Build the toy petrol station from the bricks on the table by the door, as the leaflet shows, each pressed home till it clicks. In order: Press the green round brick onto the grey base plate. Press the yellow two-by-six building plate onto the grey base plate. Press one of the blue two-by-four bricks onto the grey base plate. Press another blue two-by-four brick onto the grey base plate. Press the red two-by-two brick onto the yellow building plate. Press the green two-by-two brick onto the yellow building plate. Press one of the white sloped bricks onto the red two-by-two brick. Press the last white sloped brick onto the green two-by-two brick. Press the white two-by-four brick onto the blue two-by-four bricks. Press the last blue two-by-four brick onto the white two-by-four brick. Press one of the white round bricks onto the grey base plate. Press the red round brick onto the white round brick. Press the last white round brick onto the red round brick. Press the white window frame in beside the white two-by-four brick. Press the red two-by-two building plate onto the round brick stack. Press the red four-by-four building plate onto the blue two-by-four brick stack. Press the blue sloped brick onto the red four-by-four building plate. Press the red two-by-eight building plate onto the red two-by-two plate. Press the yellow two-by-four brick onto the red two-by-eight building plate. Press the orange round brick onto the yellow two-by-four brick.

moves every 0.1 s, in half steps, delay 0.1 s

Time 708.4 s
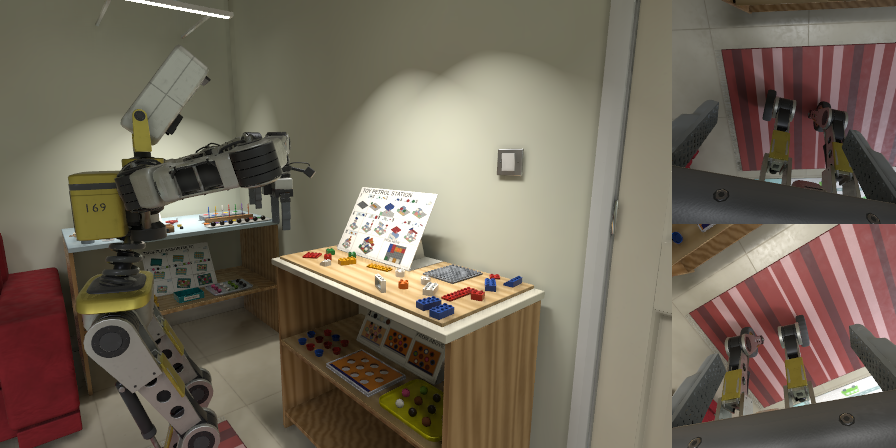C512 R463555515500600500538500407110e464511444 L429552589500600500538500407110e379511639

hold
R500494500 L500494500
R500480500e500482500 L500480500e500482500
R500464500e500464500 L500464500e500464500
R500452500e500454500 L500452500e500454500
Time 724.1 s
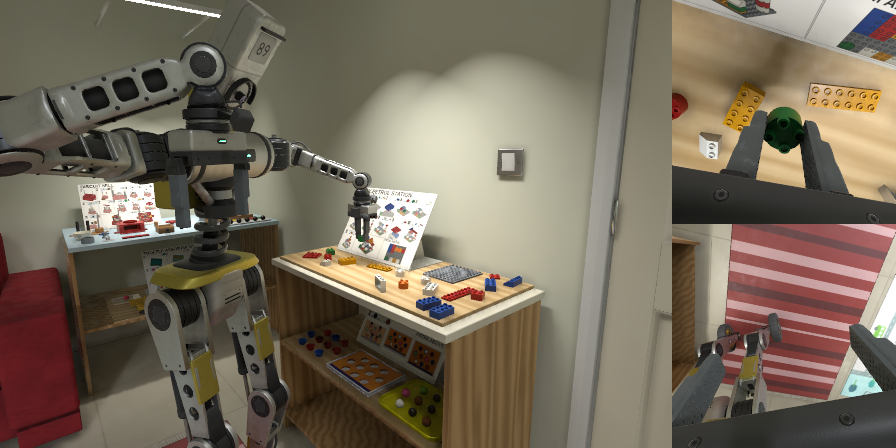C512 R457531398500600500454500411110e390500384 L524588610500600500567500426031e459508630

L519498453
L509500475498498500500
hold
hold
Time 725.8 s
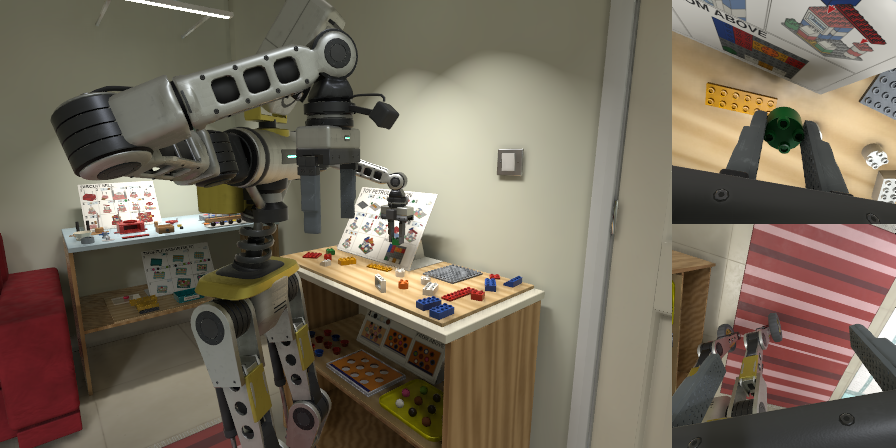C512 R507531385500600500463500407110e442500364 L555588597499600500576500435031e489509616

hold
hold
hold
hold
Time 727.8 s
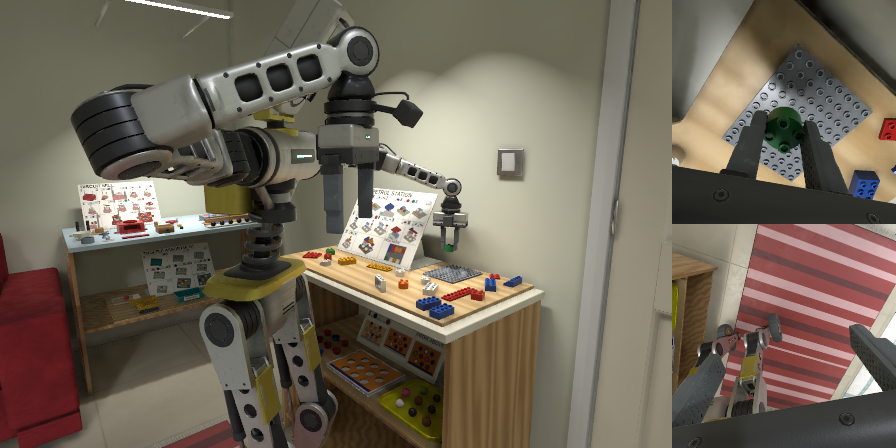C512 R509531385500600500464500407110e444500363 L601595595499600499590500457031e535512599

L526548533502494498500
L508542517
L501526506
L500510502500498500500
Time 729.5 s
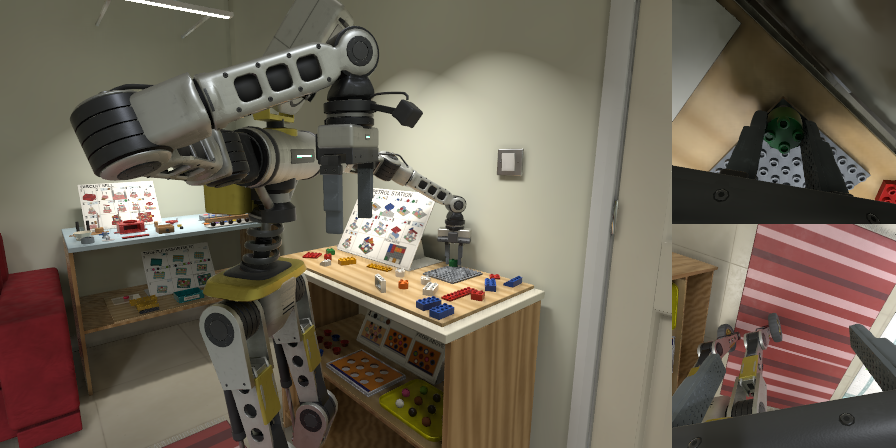C512 R508531385500600500464500407110e444500363 L604609600500600499592499460031e542519592

hold
hold
L500508500
L500502500500500502510
L500500500
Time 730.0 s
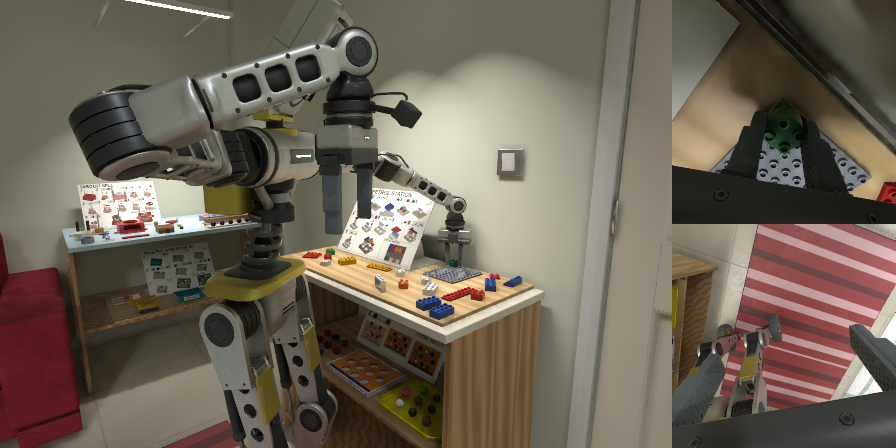C512 R508531385500600500464500407110e444500363 L604610600500600499592500460032e542520592

hold
hold
L500496500
L500480500
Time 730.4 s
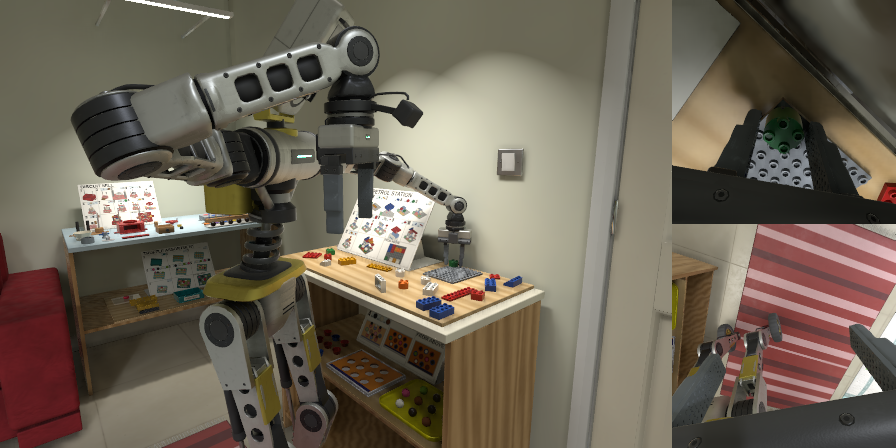C512 R509531385500600500464500407110e444500363 L605609599499600500592500460041e542520592

L496462498500498500500
L474450483500484498500
L449452462500466500500
L425466447500454500500
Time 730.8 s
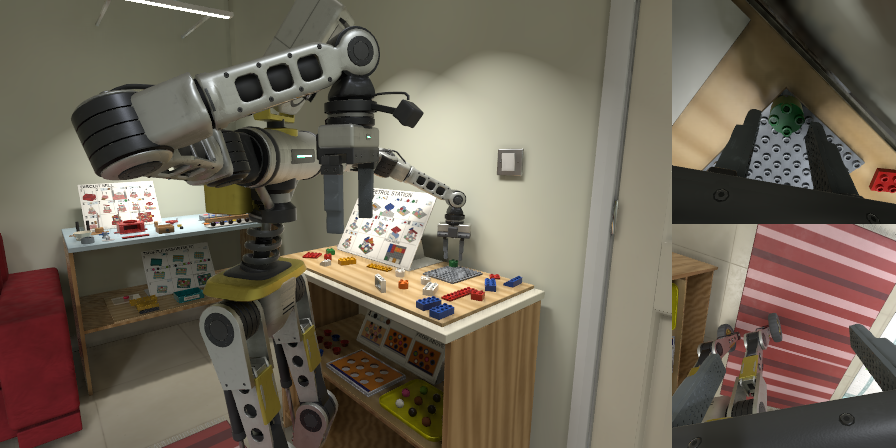C512 R509531385500600500464500407110e444500363 L601601597500600499595500467041e535513600

L410480438500450500506
L399490444500448500500
L392496455498448502500
L386500477498446502500
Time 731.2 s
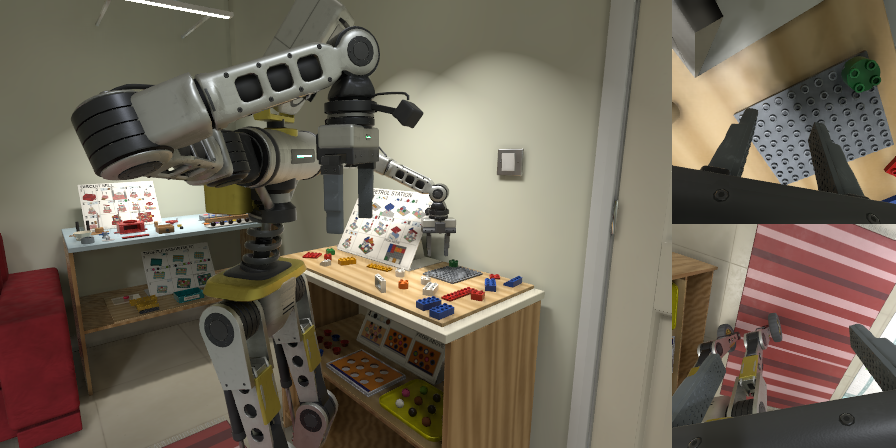C512 R509531385500600500464500407110e444500363 L581597585501600500600499504047e518510609

Re502500500 L385500498500446502500e405496532
L388502522500448502500
L392504539498448500500
L396506559498448502500
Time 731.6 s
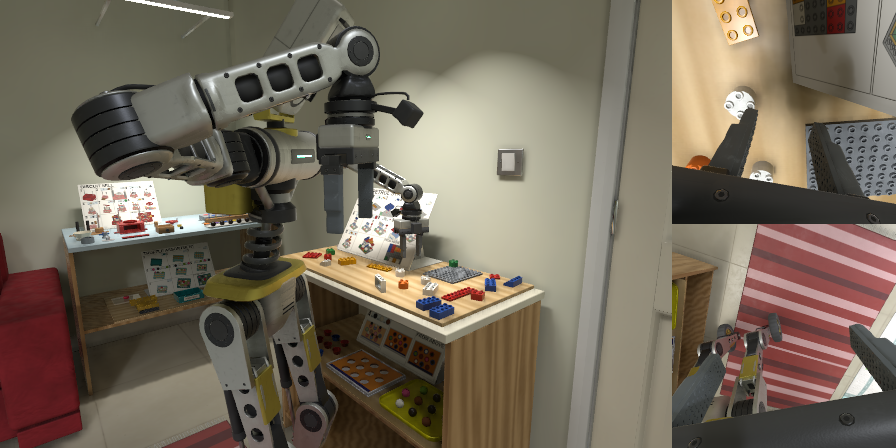C512 R509531385500600500464500407110e444500363 L558597587500600500591500541047e497508615

L407510564500450502500e398490502
L426518555500456502500
L447526543500466500500
L471526526500480500500
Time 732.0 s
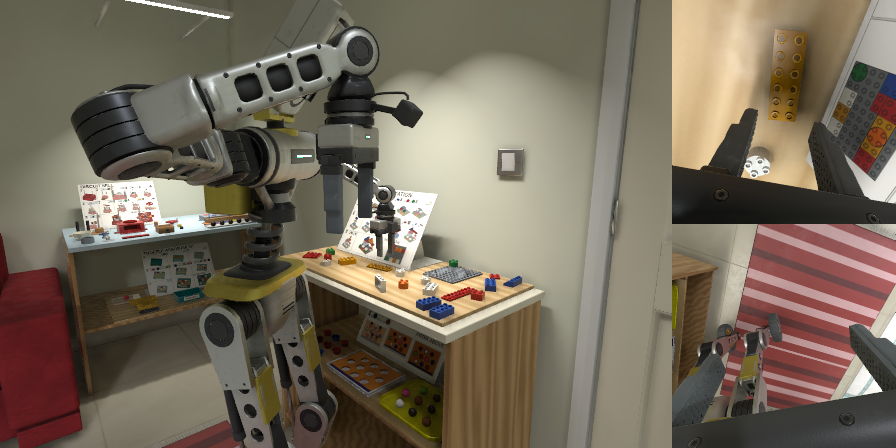C512 R508531385500600500464500407110e444500363 L540600599500600500572500570047e480507615

L489520509
L498512502
hold
hold
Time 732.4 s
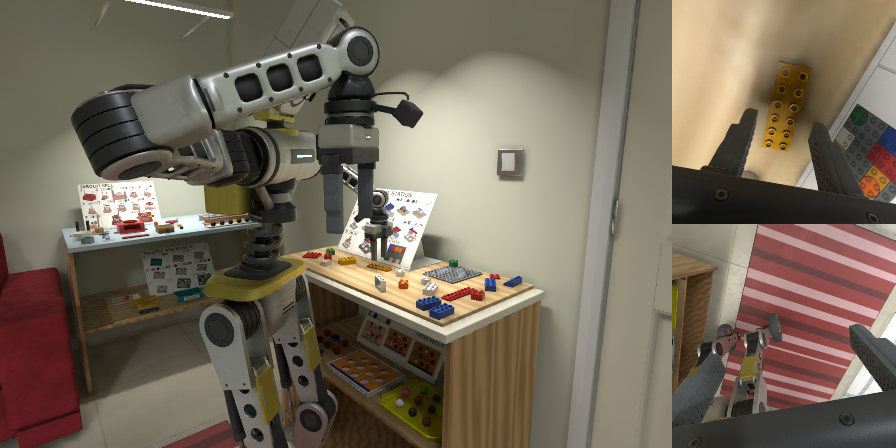C512 R509531385500600500464500407110e444500363 L537604601500600500567500574047e480507615

hold
L502520498
L502540498500498502500
L502538498
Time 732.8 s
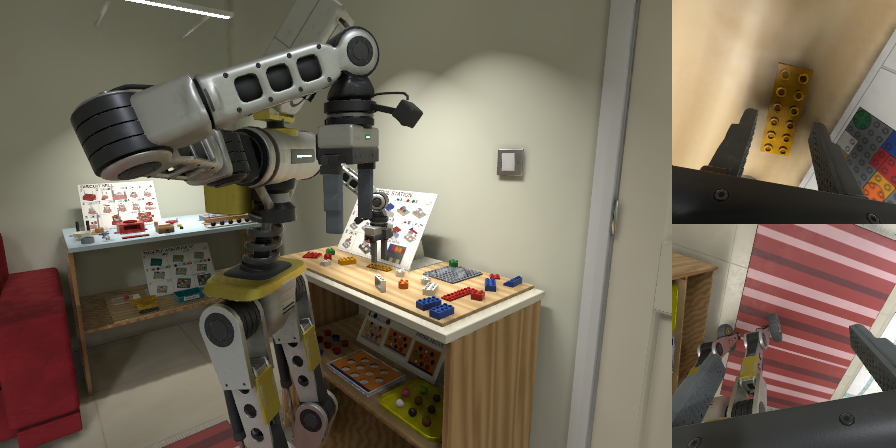C512 R509531385500600500464500407110e444500363 L537608601500600500567500574047e483508615

L502524500500500500500
L500514500
L500508500500500498460e498508498
L500504500500500500460
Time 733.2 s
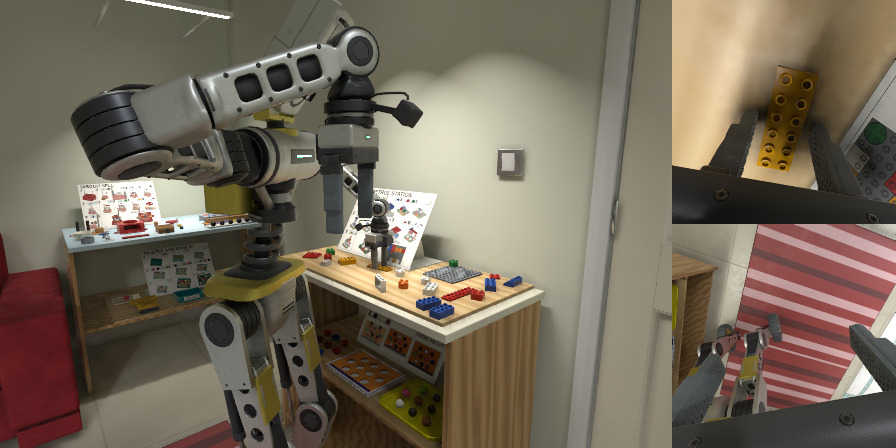C512 R509531385500600500464500407110e444500363 L538612601500600500567500574031e486509615

L500502500500500500469
L500502500
L500498500500502500500
L502484498500508500500
L505468489500518500500
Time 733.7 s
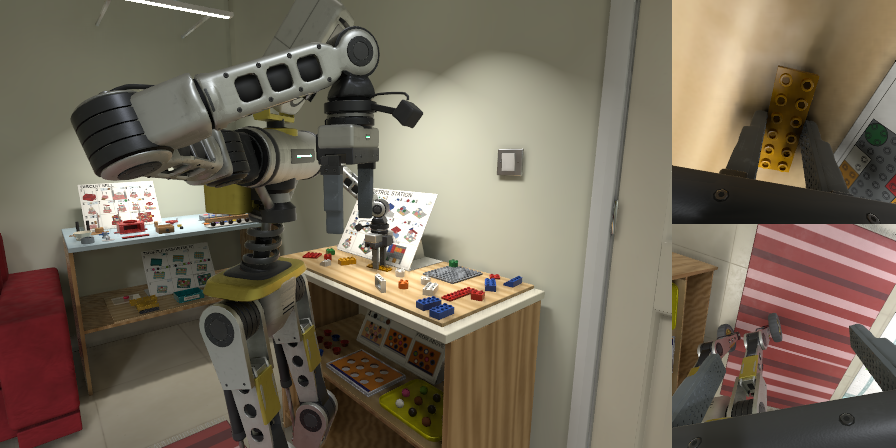C512 R509531385500600500464500407110e444500363 L538611601500600500568500573031e485509615

L517460470500536500500
L530462448500552500500
L544470432500564500500
L553478425500570500500e566510500
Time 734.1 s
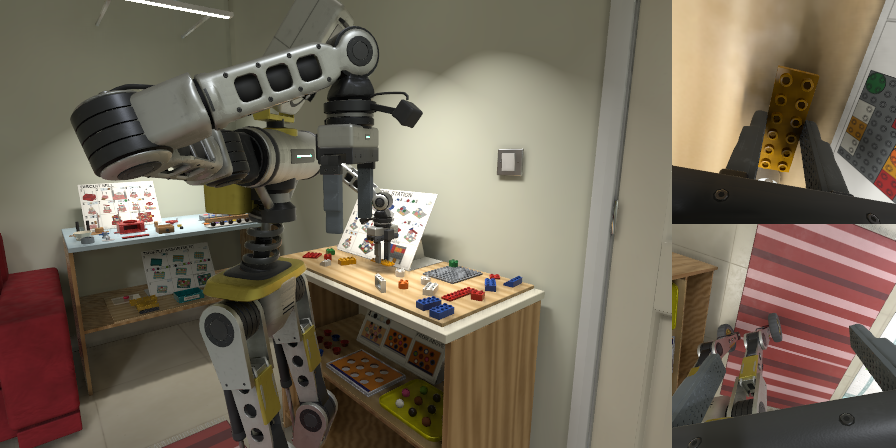C512 R509531385500600500464500407110e444500363 L542603593500600500587500550031e489507616

L564486428500572500500e580514494
L573490439500570500500e589512489
L586494459500570500500e589510483
L592496481498570500500
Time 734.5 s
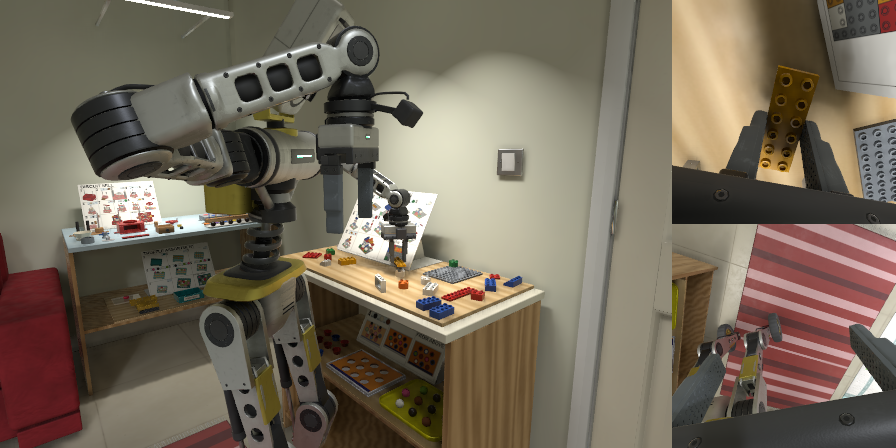C512 R509531385500600500464500407110e444500363 L556600579500600500600500499031e507510613

L595500505498572500500
L591502523500572498500
L587508538500572498500
L582514545500570498500
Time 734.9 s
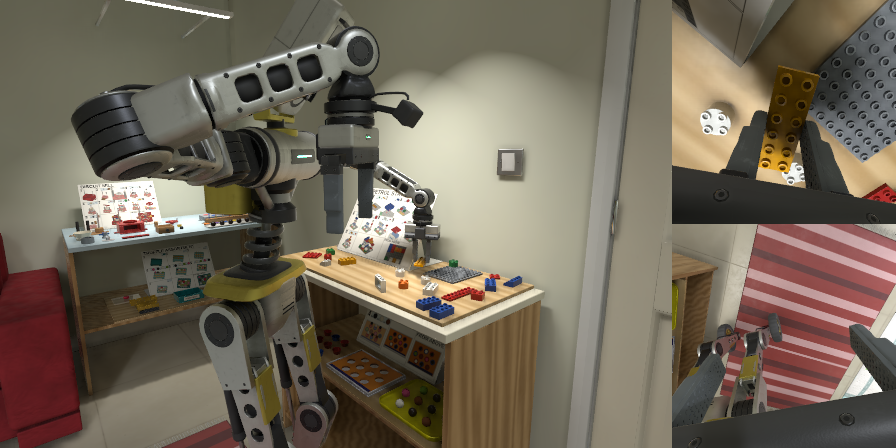C512 R509531385500600500464500407110e444500363 L576601580500600499586500449031e521511608

L563524537500558498500
L541530525502544498500
L520530514502526500500
L507522505
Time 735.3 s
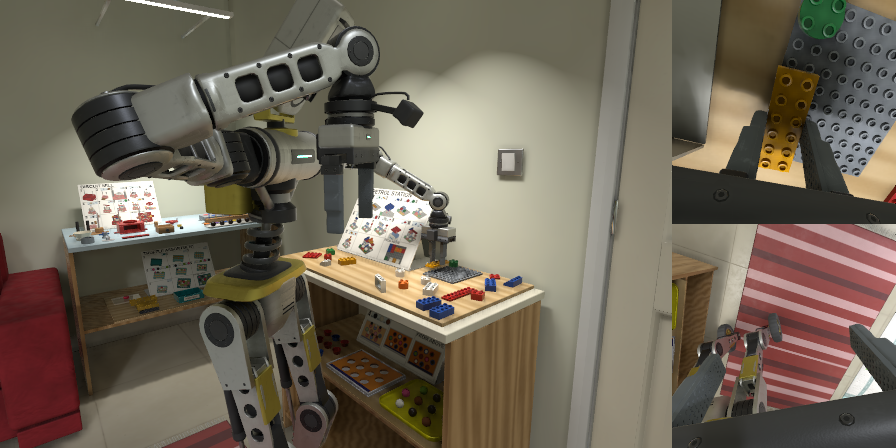C512 R509531385500600500464500407110e444500363 L588606587500600500561500421031e530513603

L500512502
hold
hold
hold
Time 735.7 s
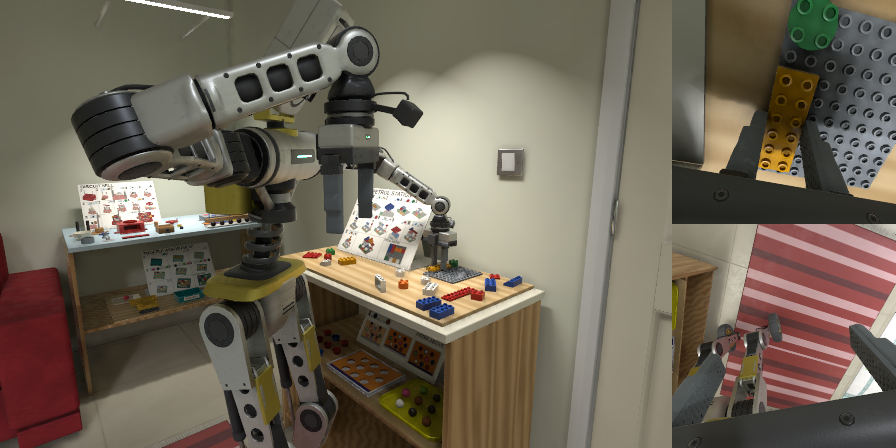C512 R509531385500600500464500407110e444500363 L588608588500600500559500420031e530513603

L498486498
L496476497
L487486490
L480504484
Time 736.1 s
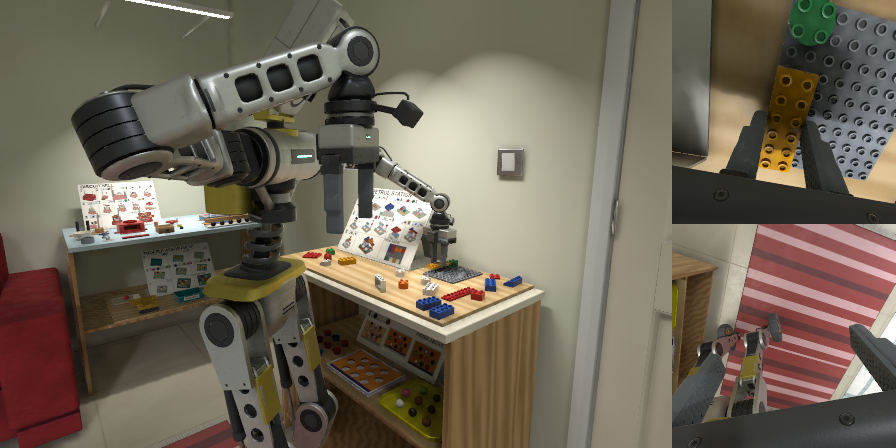C512 R509531385500600500464500407110e444500363 L587605586500600500559500420031e528512604

L485514490
L493514495
L500508498
hold
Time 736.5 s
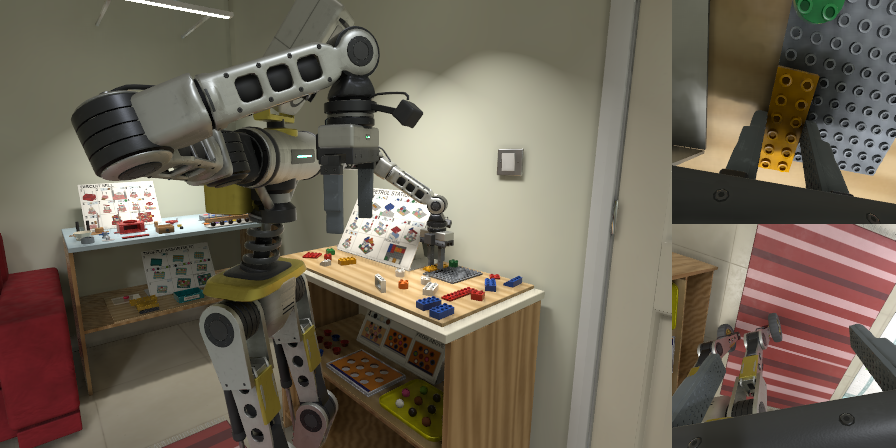C512 R509531385500600500464500407110e444500363 L585608585500600500559500420031e528513604

hold
hold
L502488502
L504478503
L513488510
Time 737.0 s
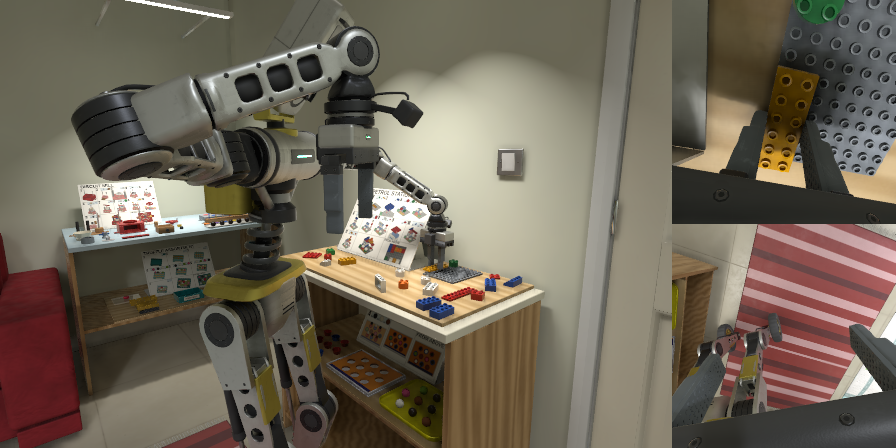C512 R509531385500600500464500407110e444500363 L585606585500600500559500420031e527512605

L520506514
L515516510
L506514503
L500508502
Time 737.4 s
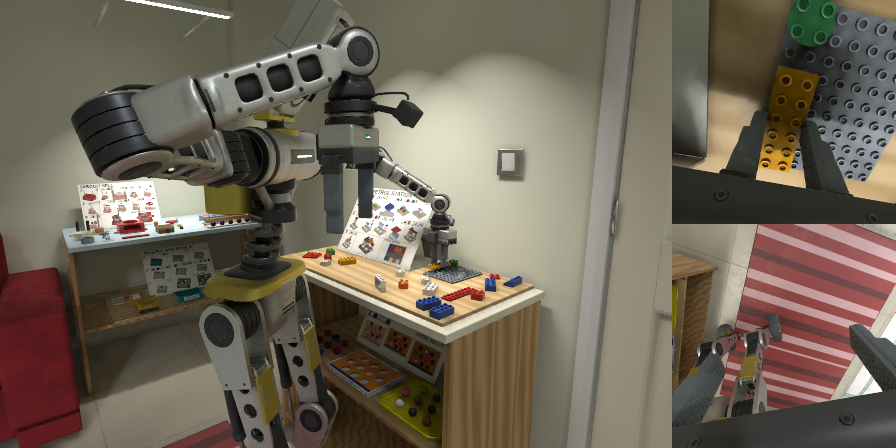C512 R509531385500600500464500407110e444500363 L588607587499600500559500420031e530513603

hold
L500500500
hold
L500498498
L498486498
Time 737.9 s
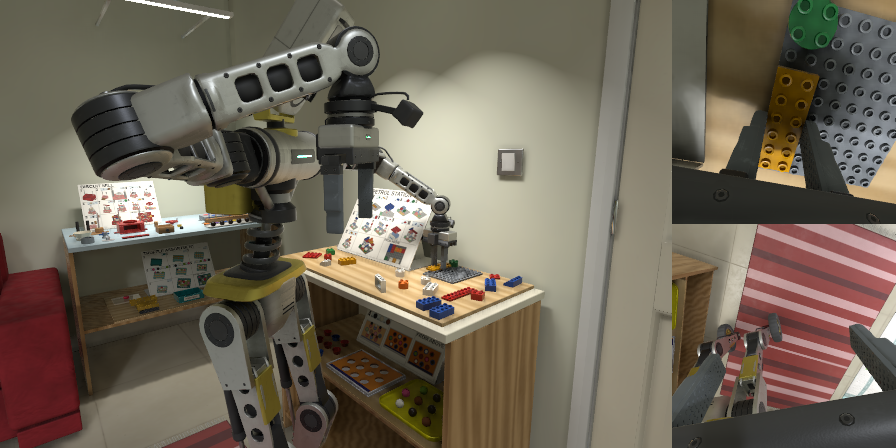C512 R509531385500600500464500407110e444500363 L588608587500600500559500420031e530513603

L496478497
L487490492
L480508486
L485516490
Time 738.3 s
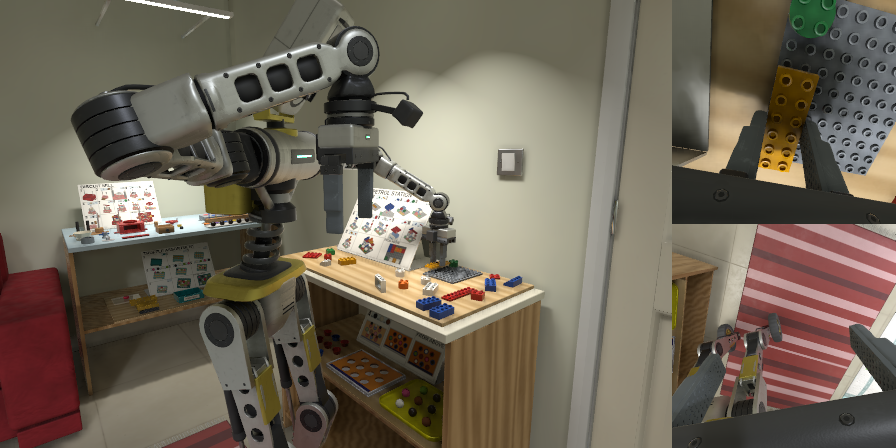C512 R509531385500600500464500407110e444500363 L586606586500600500559500420031e528513604

L493514495
hold
L500502500
hold
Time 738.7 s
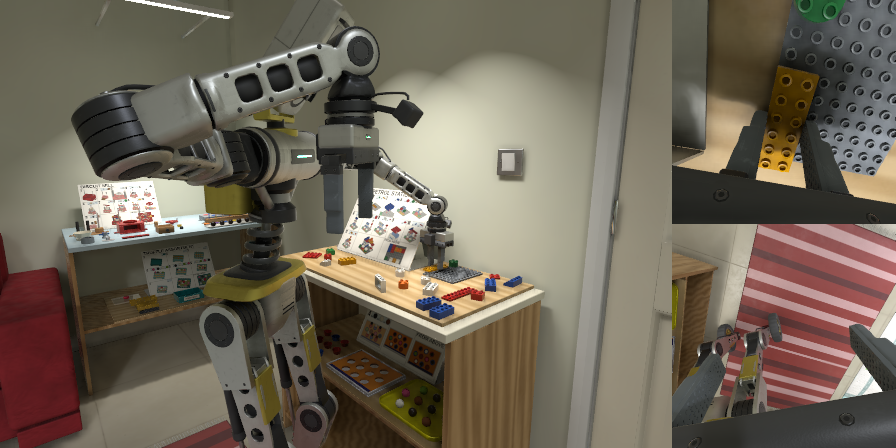C512 R509531385500600500464500407110e444500363 L585608585500600500559500420031e528513604

hold
L502488502
L506478503
L513488510
L520506516e519500490
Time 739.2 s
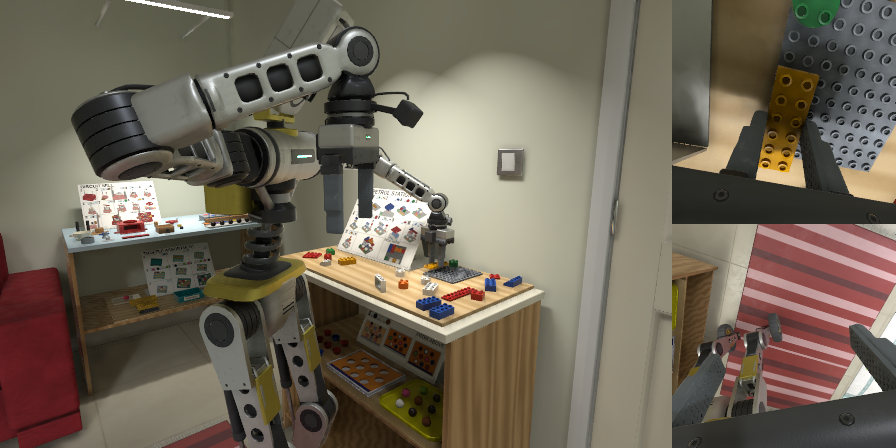C512 R508531385500600500464500407110e444500363 L586605586500600500559500420031e528513604

L515516510e521500487
L506514503
hold
hold
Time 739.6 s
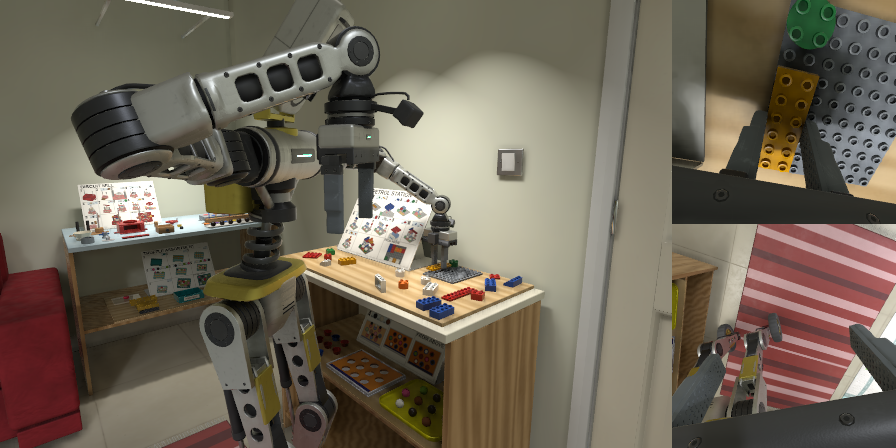C512 R509531385500600500464500407110e444500363 L588608587500600500559500420031e530513603

hold
L498488498
L496478497
L487488492
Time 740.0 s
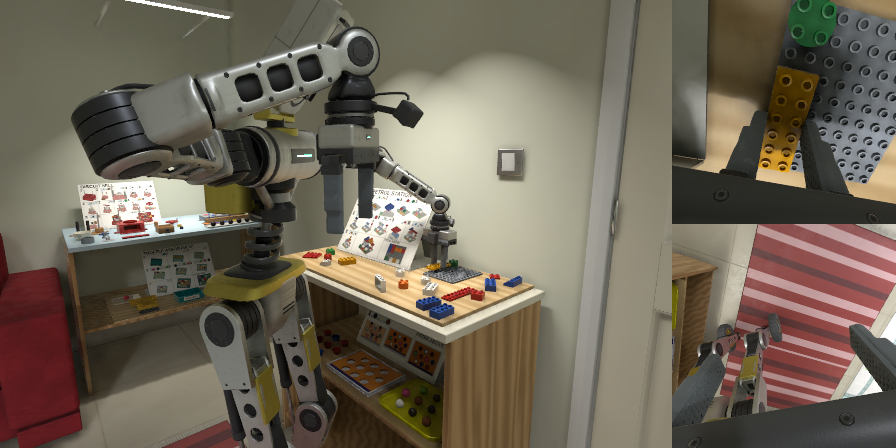C512 R509531385500600500464500407110e444500363 L588605587500600500559500420031e529512604

L480506486
L485516490
L495514495
L500508498
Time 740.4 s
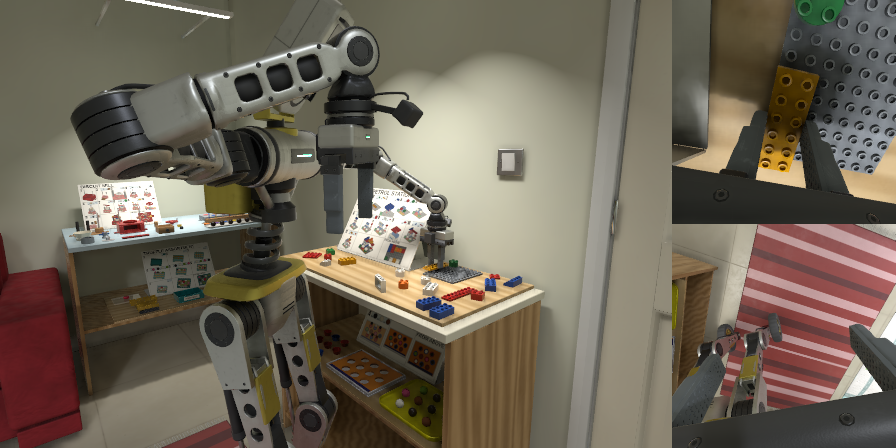C512 R509531385500600500464500407110e444500363 L585607585500600500559500420031e528512604

hold
hold
L502488502
L505478505
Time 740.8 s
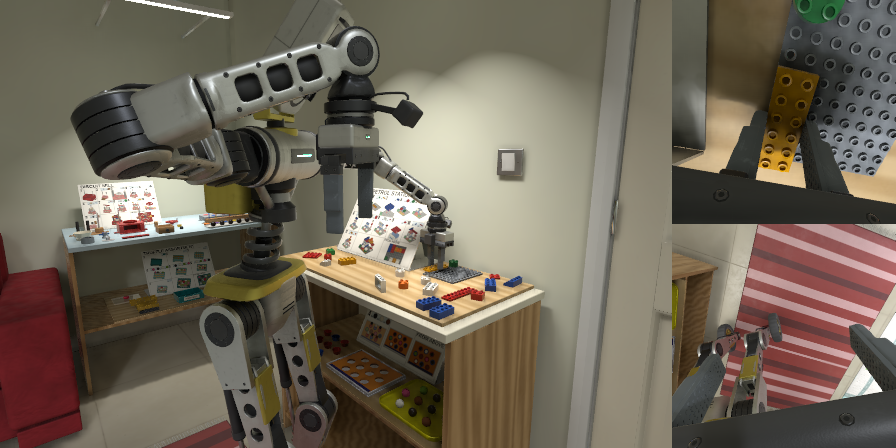C512 R509531385500600500464500407110e444500363 L585607585500600500559500420031e528512604

L513488510
L520506514
L517516510
L506514503
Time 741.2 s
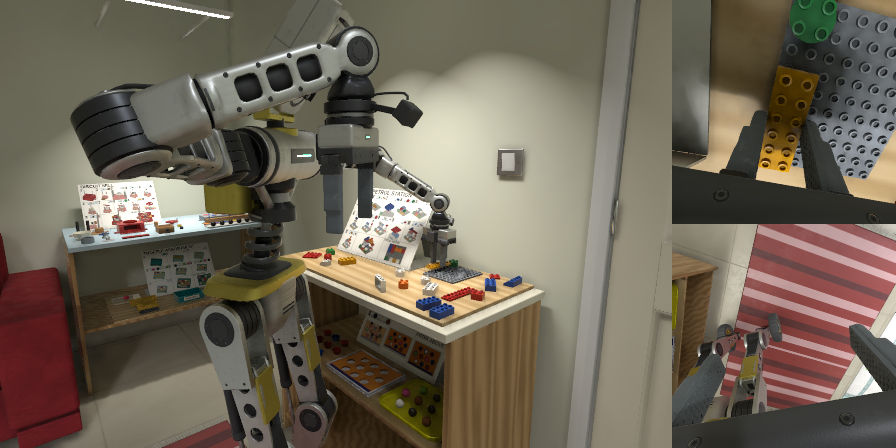C512 R509531385500600500464500407110e444500363 L588607587500600500559500420031e530513603

L500508500
hold
hold
hold
L500506500
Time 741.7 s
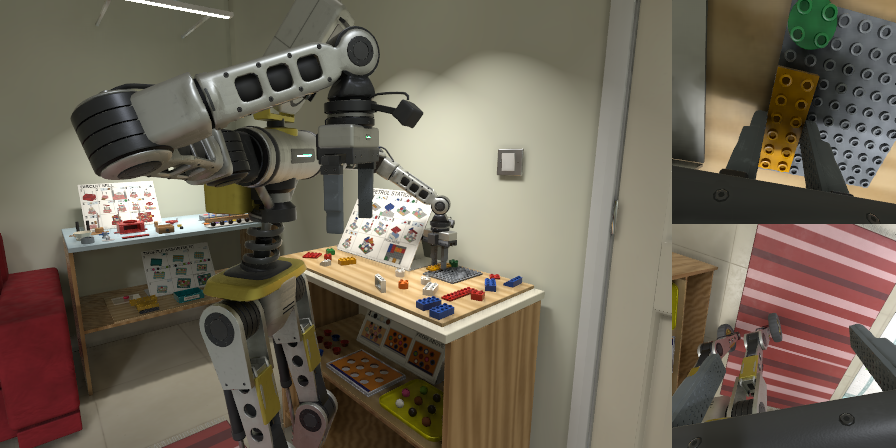C512 R509531385500600500464500407110e444500363 L588608587500600500559500420031e530513603

L500510500
L498510500
L498506502
L498506500
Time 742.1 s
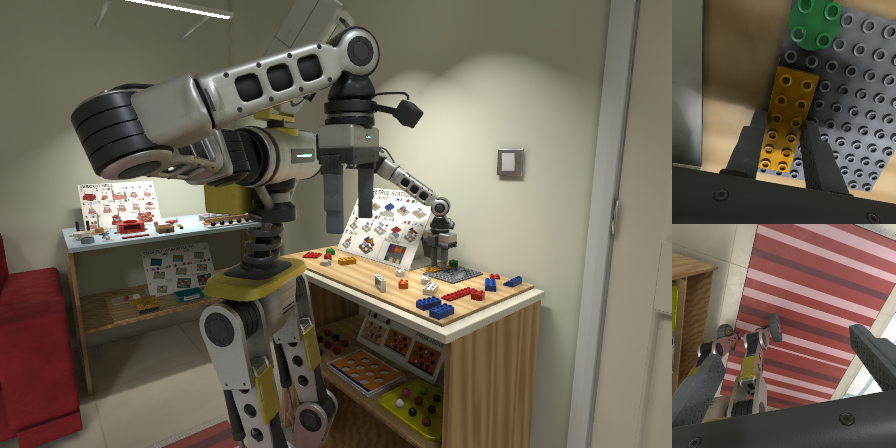C512 R509531385500600500464500407110e444500363 L588609587500600500559500420031e531513602

L500508500
L500510500
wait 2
L500504500
L500500500500500500510
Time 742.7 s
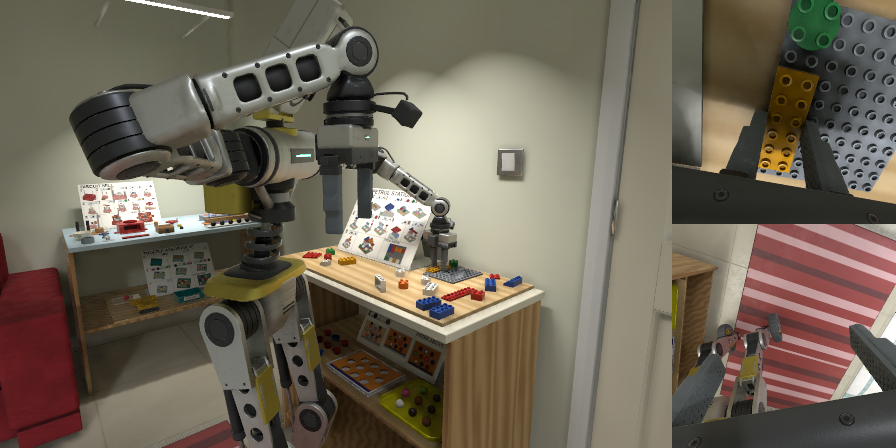C512 R508531385500600500464500407110e444500363 L588609587500600500559500420031e531513602

hold
hold
hold
L500498500
L500488500
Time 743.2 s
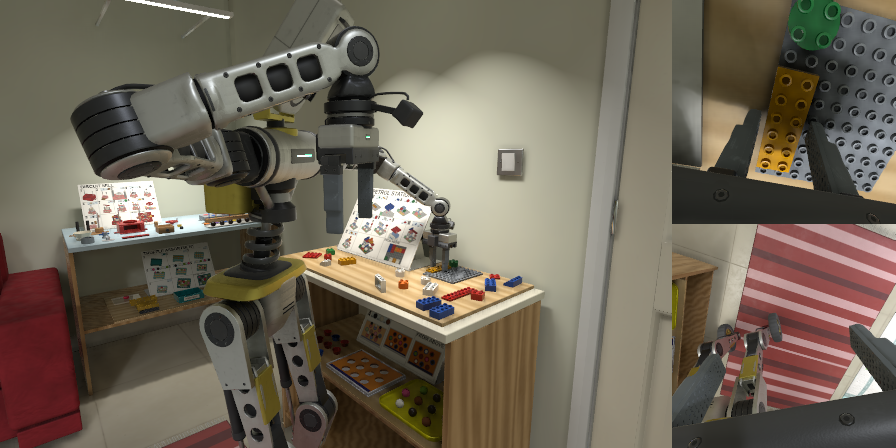C512 R509531385500600500464500407110e444500363 L588609587500600500559500420041e531513602

L500478500
L500482500
L500492500500500500472
L500500500
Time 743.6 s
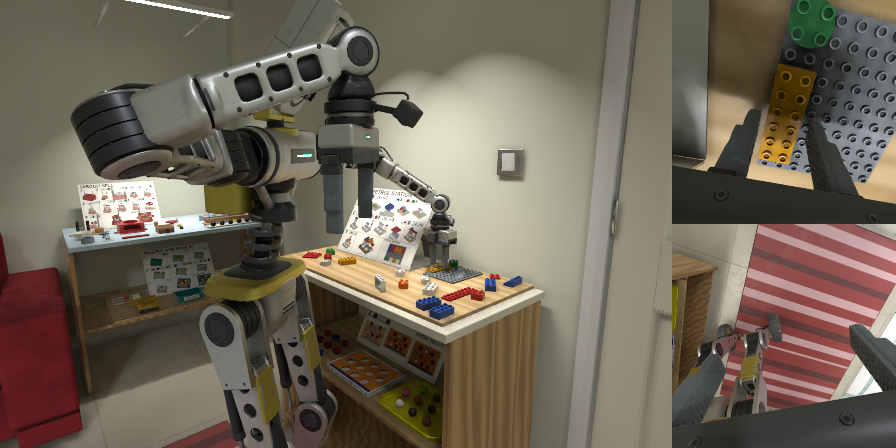C512 R509531385500600500464500407110e444500363 L588606587500600500559500420040e529512603

L500504500
L500508502
L500514500
L500520500
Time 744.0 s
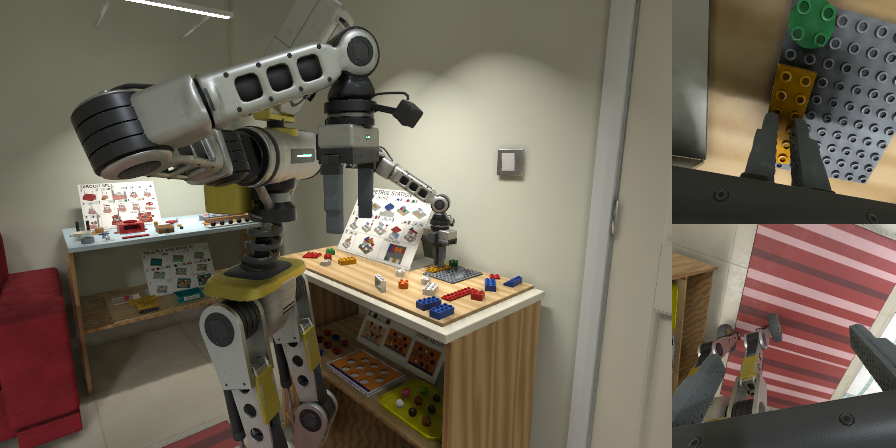C512 R509531385500600500464500407110e444500363 L588607588500600500559500420013e530513603

L500522500
L500530500
L500538500
L500538500
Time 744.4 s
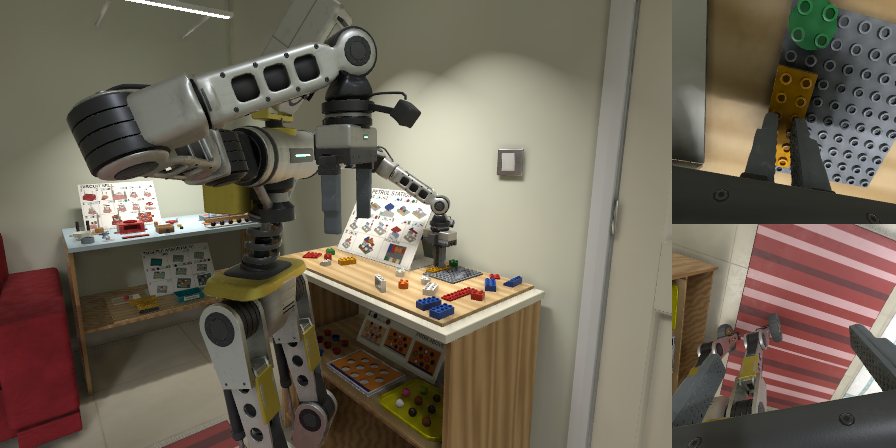C512 R508531385500600500464500407110e444500363 L588608588501600500559500420013e531513602

L504506502
hold
hold
hold
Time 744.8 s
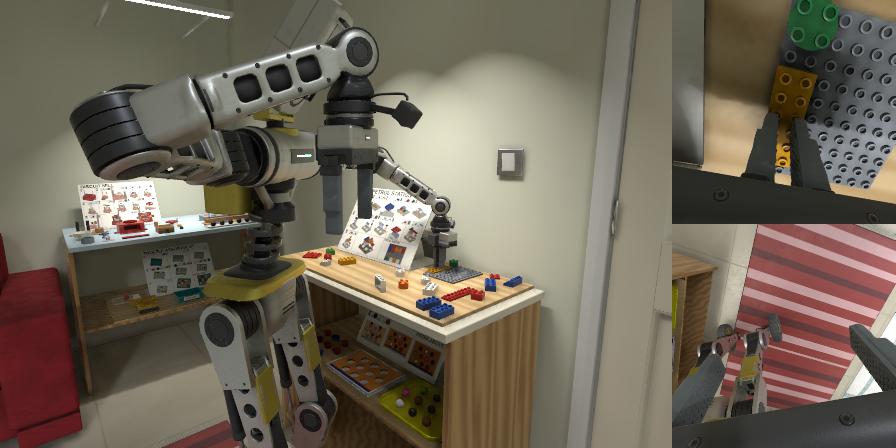C512 R508531385500600500464500407110e444500363 L589608588500600500559500419012e531513602

hold
L504484500500496500500
L507462495500490498500
L517442478500480498500
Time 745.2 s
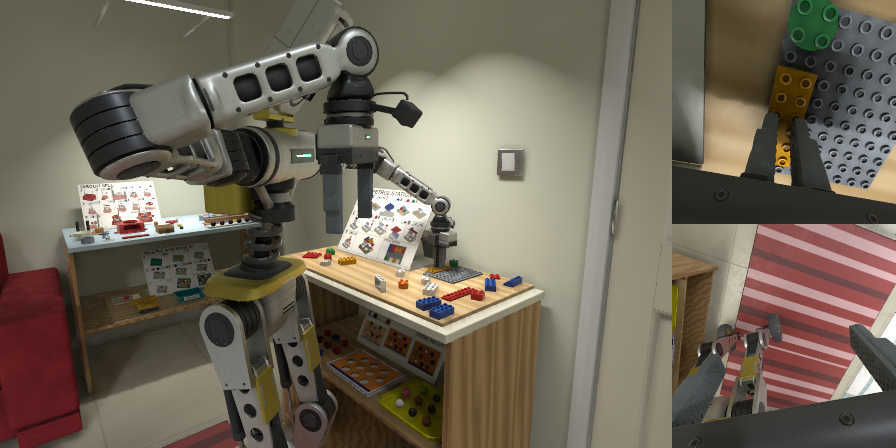C512 R509531385500600500464500407110e444500363 L589606587500600500561500421013e529512603

L531434456500472500533
L550442434500466502500
L563458418500464500500
L567474407500462500500
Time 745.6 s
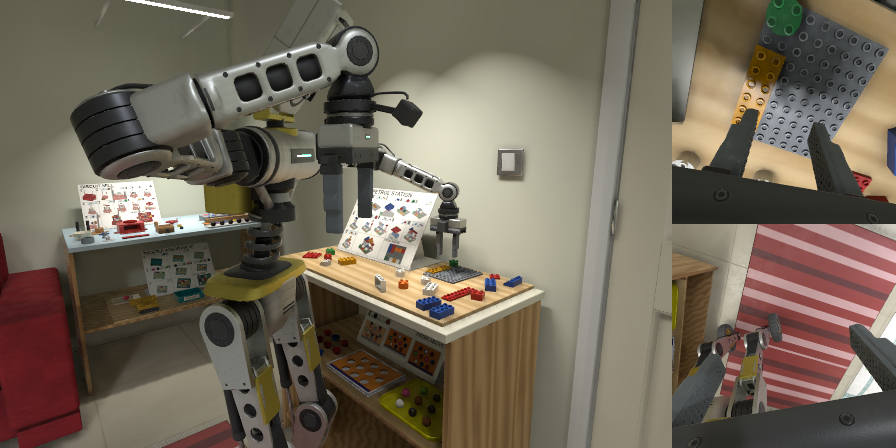C512 R509531385500600500464500407110e444500363 L597594577500600500576500435046e536511599

L569486405500462500500e576500428
L569496405500462500500e575504419
L570502409500464498500e568510413
L553518425500468500500e549514422
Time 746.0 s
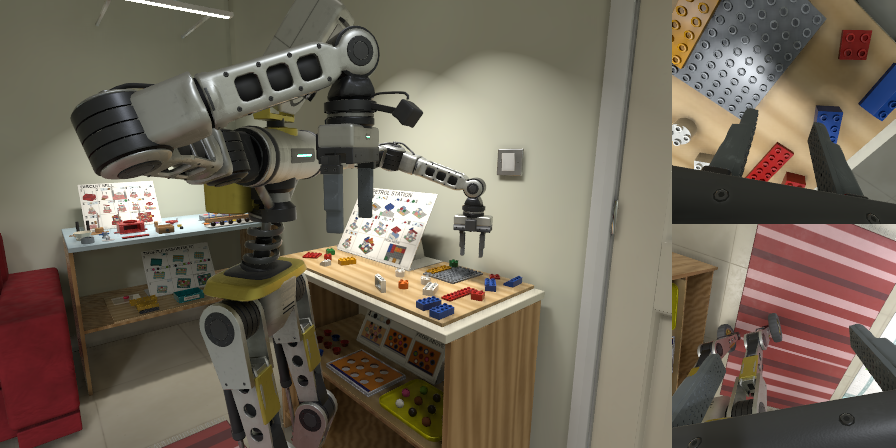C512 R509531385500600500464500407110e444500363 L612591557500600500591500459046e551513582

R500500500 L540528447500476498500
L521530473500486498500
L507522491
L500512500500498500500
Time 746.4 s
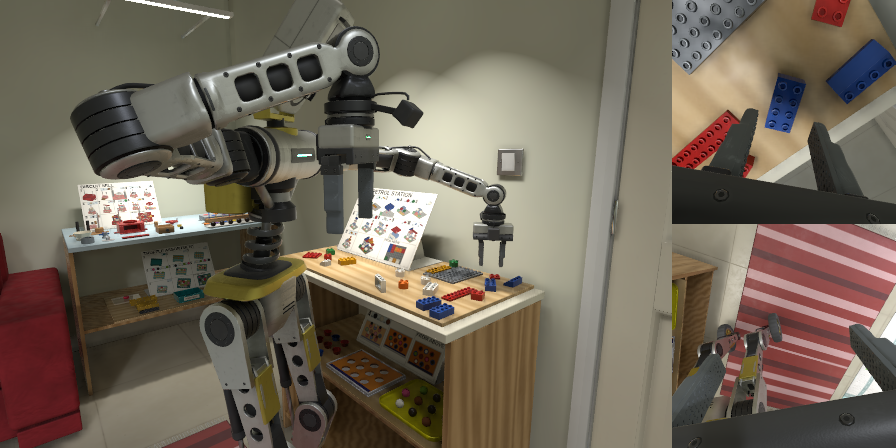C512 R509531385500600500464500407110e444500363 L619596547500600500596500474046e556516572

hold
hold
hold
L500516500500504500500
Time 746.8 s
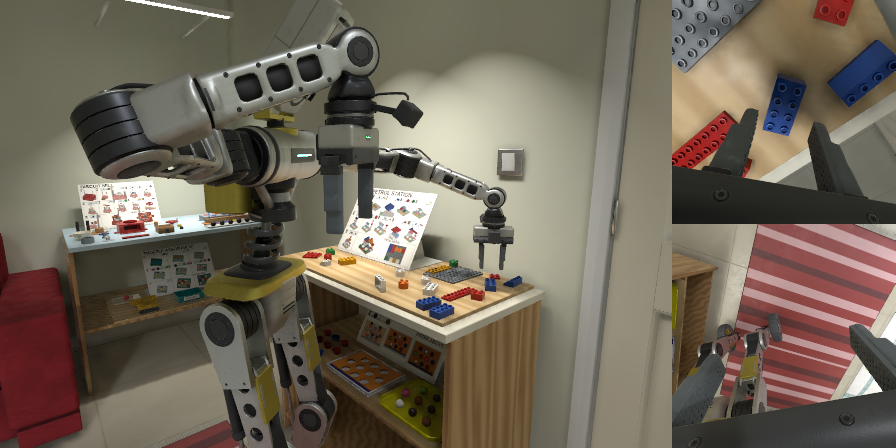C512 R509531385500600500464500407110e444500363 L619597547500600500597500474046e556516572

L500534498500506500500
L500544496500508500500
L500542496500508498500
L500540498
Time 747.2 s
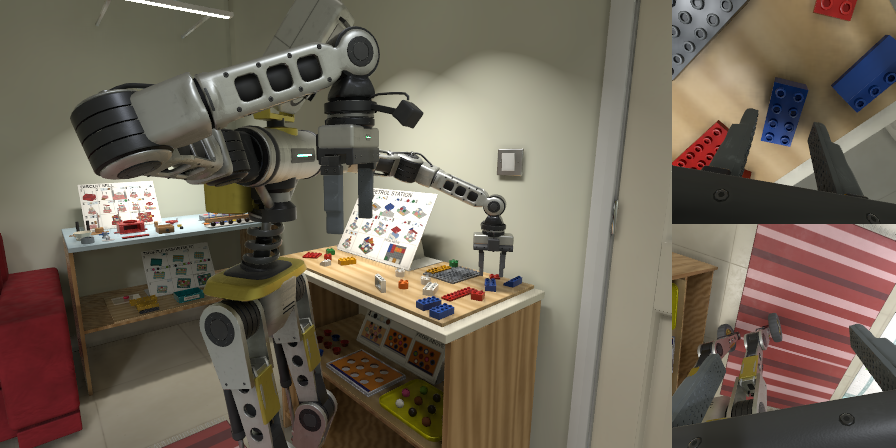C512 R509531385500600500464500407110e444500363 L619605546500600500595500469046e557521569

L500536498
L500524498
L500512500500500500460
L500504500500500500460
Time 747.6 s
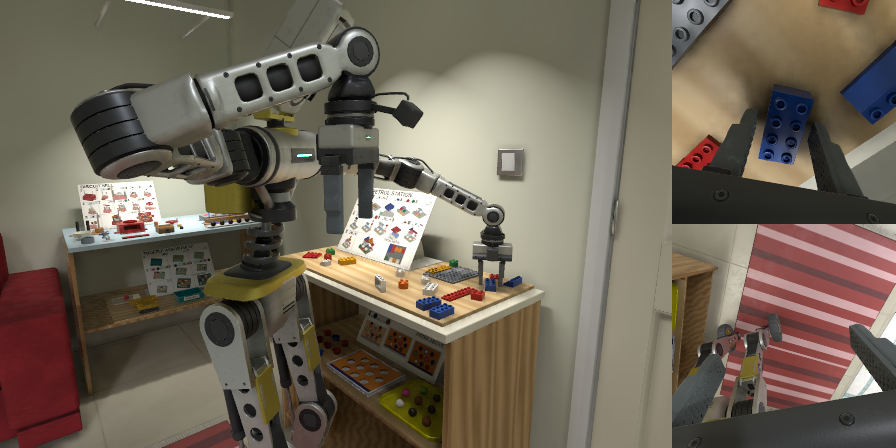C512 R509531385500600500464500407110e444500363 L619611546501600500595499469040e557524567

L500502500500500500460
hold
L500498500
L500484502500504500500
L499466508500512500500
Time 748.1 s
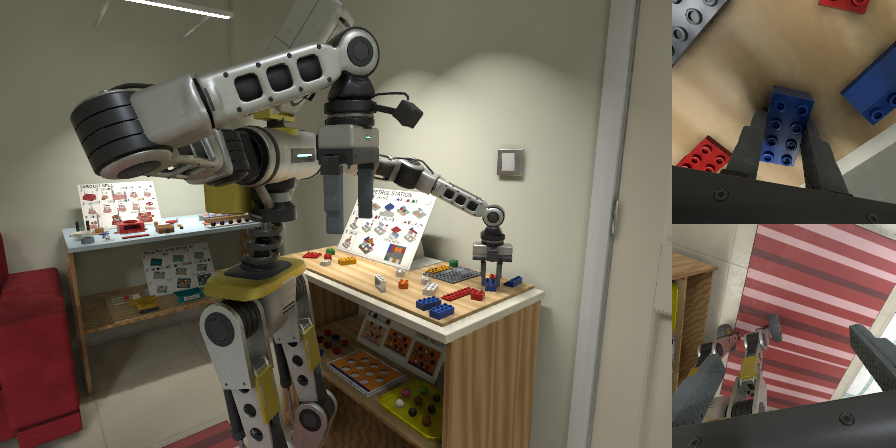C512 R509531385500600500464500407110e444500363 L619610546501600500595499468031e557523568

L497454529500524500500
L495454555500534500500
L491466578500540500500
L489480592500544502500e475482545
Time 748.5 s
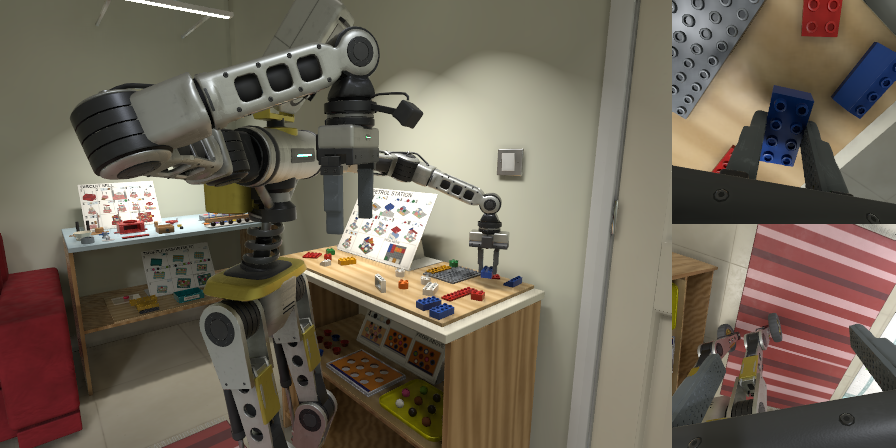C512 R509531385500600500464500407110e444500363 L618601554501600500587499450031e555519574

L489494596500546502500
L491506594500546500500
L494524571500538500500
L497534545500526500500
